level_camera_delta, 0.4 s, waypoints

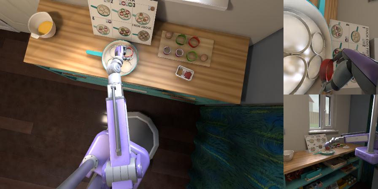R -105 1037 373, 60 73 32, -47 0 88, 37, tips 15 8 122, 15 88 122, 7 32 70, -8 28 64, -17 31 56. Base. Camera 1105, 0 100 8, 100 0 0

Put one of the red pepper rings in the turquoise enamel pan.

R495507500500500500485t501514499i501487501m500499501r500500498l500500501 B500500500
